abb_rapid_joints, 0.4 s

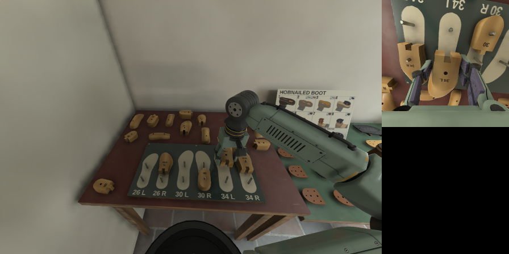R joints 86 100 -72 128 109 -97 37, 559 -126 916, 0 0 -100, -12 99 0, 58. Torso joints 614. Base. Camera 240 3 1352, 76 3 -65, 4 -100 0
MoveAbsJ [86.5,99.7,-72.4,128.0,108.7,-97.5,37.2], vmax, fine, tool0;
g_MoveTo 58.2;
Set_torso [613.8];
Set_base [0.0,0.0,0.0];

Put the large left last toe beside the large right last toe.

MoveAbsJ [86.6,97.5,-76.2,129.8,104.7,-95.5,37.7], vmax, fine, tool0;
g_MoveTo 48.8;
Set_base [-0.1,-0.1,0.0];
